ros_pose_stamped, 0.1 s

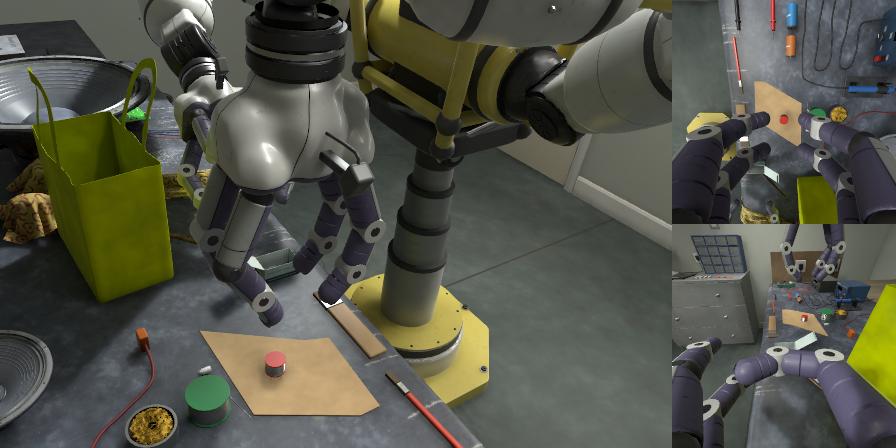R 601 235 97, 0 93 -38, 100 -1 0, 57, tips 29 -117 235, 29 -35 156, -29 57 235, -29 -54 235. L 687 554 175, 0 0 -100, 100 5 0, 45, tips 30 35 235, 29 -36 235, -29 -36 235, -29 36 235. Camera 893 975 569, -44 -70 -56, -87 48 7
right_pose: {position: {x: 0.6005, y: 0.2350, z: 0.0971}, orientation: {x: -0.588, y: -0.585, z: -0.396, w: 0.394}}
right_gripper: {position: 0.0567}
right_thumb: {thumb_x: 0.0295, thumb_y: -0.1169, thumb_z: 0.2345}
right_index: {index_x: 0.0295, index_y: -0.0346, index_z: 0.1559}
right_middle: {middle_x: -0.0295, middle_y: 0.0568, middle_z: 0.2347}
right_ring: {ring_x: -0.0295, ring_y: -0.0540, ring_z: 0.2350}
left_pose: {position: {x: 0.6865, y: 0.5544, z: 0.1750}, orientation: {x: 0.688, y: 0.726, z: -0.001, w: 0.001}}
left_gripper: {position: 0.0453}
left_thumb: {thumb_x: 0.0295, thumb_y: 0.0353, thumb_z: 0.2347}
left_index: {index_x: 0.0295, index_y: -0.0356, index_z: 0.2345}
left_middle: {middle_x: -0.0295, middle_y: -0.0358, middle_z: 0.2347}
left_ring: {ring_x: -0.0295, ring_y: 0.0358, ring_z: 0.2345}

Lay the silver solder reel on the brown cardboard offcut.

finished: true
